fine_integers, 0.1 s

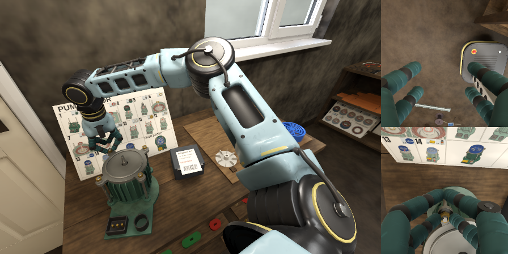R 581 -192 188, 16 -5 -99, -32 -95 0, 0, tips 18 -7 130, 19 6 130, -19 14 131, -19 -12 131. L 303 401 241, 0 0 -100, 0 -100 0, 56, tips 19 36 131, 19 -36 131, -19 -37 131, -19 36 131. Base. Head -49 37. Camera 109 -64 574, 52 -60 -61, -76 -65 0
58103,-19157,18826,30670,-4969,2577,0,1849,-738,13042,1857,589,13038,-1857,1380,13091,-1857,-1198,13121,30311,40088,24083,31382,40,44,5626,1875,3605,13097,1857,-3642,13087,-1857,-3655,13085,-1857,3628,13096,0,0,0,-8615,6543

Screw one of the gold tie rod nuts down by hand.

57978,-19552,18854,29710,-8175,2601,0,1849,-530,12958,1857,227,12885,-1857,983,12931,-1857,-533,12919,30315,40096,24082,31384,40,54,5618,1879,3619,13098,1857,-3658,13087,-1857,-3674,13085,-1857,3606,13095,-5,1,1,-8597,6542
